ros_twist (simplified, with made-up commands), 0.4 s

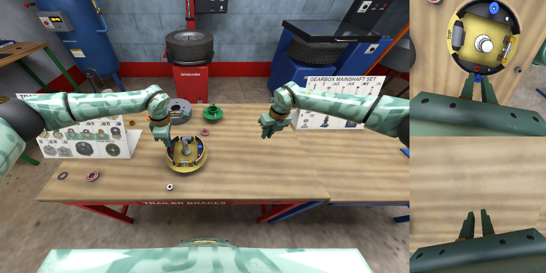R 536 -283 107, 0 0 -100, 16 -99 0, 16. L 488 155 122, -1 1 -100, -100 -2 1, 17. Base. Head 0 50. Camera 132 -1 582, 64 0 -77, 0 -100 0

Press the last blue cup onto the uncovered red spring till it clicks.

right_twist: {linear: {x: 0.000, y: 0.000, z: 0.000}, angular: {x: 0.00, y: 0.00, z: 0.00}}
right_gripper: {position: 0.016}
left_twist: {linear: {x: 0.006, y: -0.008, z: -0.034}, angular: {x: 0.00, y: 0.00, z: 0.00}}
left_gripper: {position: 0.000}
cmd_vel: {linear: {x: 0.000, y: 0.000}, angular: {z: 0.000}}
head: {pan: 0.00, tilt: 0.00}
